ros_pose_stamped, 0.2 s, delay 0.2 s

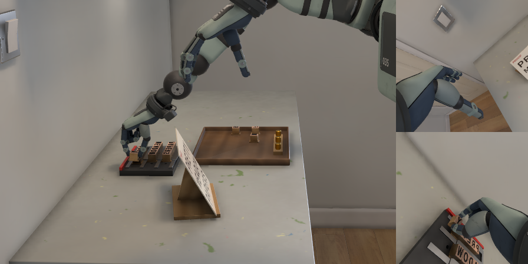R 678 -252 52, 10 -3 -99, 97 -20 10, 7, tips 13 25 104, 13 52 105, 6 38 53, -8 35 47. L 521 214 328, 0 0 -100, -100 0 0, 81, tips 13 10 103, 18 -89 104, 3 -89 105, -11 -90 102. Base. Camera 642 1304 540, -8 -96 -28, -100 9 -4
right_pose: {position: {x: 0.6776, y: -0.2522, z: 0.0515}, orientation: {x: 0.774, y: 0.631, z: 0.030, w: 0.042}}
right_gripper: {position: 0.0073}
right_thumb: {thumb_x: 0.0127, thumb_y: 0.0252, thumb_z: 0.1042}
right_index: {index_x: 0.0131, index_y: 0.0524, index_z: 0.1051}
right_middle: {middle_x: 0.0057, middle_y: 0.0377, middle_z: 0.0525}
right_ring: {ring_x: -0.0084, ring_y: 0.0354, ring_z: 0.0474}
left_pose: {position: {x: 0.5206, y: 0.2136, z: 0.3284}, orientation: {x: 0.707, y: -0.707, z: -0.001, w: 0.001}}
left_gripper: {position: 0.0806}
left_thumb: {thumb_x: 0.0126, thumb_y: 0.0103, thumb_z: 0.1033}
left_index: {index_x: 0.0177, index_y: -0.0890, index_z: 0.1043}
left_middle: {middle_x: 0.0034, middle_y: -0.0895, middle_z: 0.1053}
left_ring: {ring_x: -0.0106, ring_y: -0.0901, ring_z: 0.1021}
base: {forward: 0.0000, left: 0.0000, turn_left: 0.000}

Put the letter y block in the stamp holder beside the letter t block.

right_pose: {position: {x: 0.6745, y: -0.2673, z: 0.0412}, orientation: {x: 0.773, y: 0.630, z: 0.046, w: 0.060}}
right_gripper: {position: 0.0000}
right_thumb: {thumb_x: 0.0136, thumb_y: 0.0390, thumb_z: 0.1001}
right_index: {index_x: 0.0152, index_y: 0.0387, index_z: 0.1003}
right_middle: {middle_x: 0.0057, middle_y: 0.0372, middle_z: 0.0532}
right_ring: {ring_x: -0.0084, ring_y: 0.0349, ring_z: 0.0478}
left_pose: {position: {x: 0.5207, y: 0.2135, z: 0.3284}, orientation: {x: 0.707, y: -0.707, z: -0.001, w: 0.001}}
base: {forward: 0.0000, left: 0.0001, turn_left: 0.000}
